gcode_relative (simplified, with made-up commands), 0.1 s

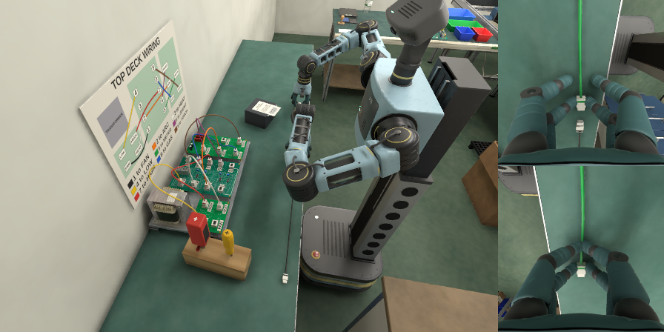R 332 -362 16, 1 0 -100, 100 2 1, 0, tips 19 -3 131, 19 6 132, -19 12 131, -19 -12 130. L 323 10 15, 0 0 -100, -100 -2 0, 26, tips 19 22 131, 19 -20 131, -19 -12 131, -19 12 130. Base. Camera 371 840 822, 13 -67 -73, -98 -18 0

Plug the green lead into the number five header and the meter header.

T1 G91 G1 X0.0 Y0.0 Z0.0 A0.0 B0.0 C0.0 S3.9
T1 M100 (thumb) 0.0 -15.6 5.5
T1 M100 (index) 0.0 19.5 10.5
T2 G91 G1 X0.0 Y0.0 Z0.0 A0.0 B0.0 C0.0 S29.3
